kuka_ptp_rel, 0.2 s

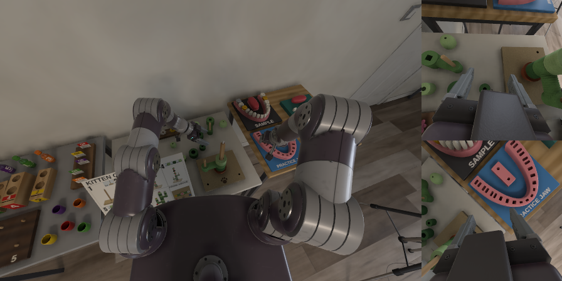R joints 22 -8 64 98 -27 0 26, 409 -327 239, 40 -16 -90, -35 -94 1, 78. L joints -6 69 3 81 -109 -46 38, 529 -14 138, 4 -68 -73, -100 -5 0, 78. Torso joints 750. Base. Head -4 57. Camera 13 -6 893, 55 -4 -84, -7 -100 0

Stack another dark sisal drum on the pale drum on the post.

L: PTP_REL {A1 0.90, A2 1.92, A3 0.46, A4 -2.05, A5 6.08, A6 2.99, A7 0.43}
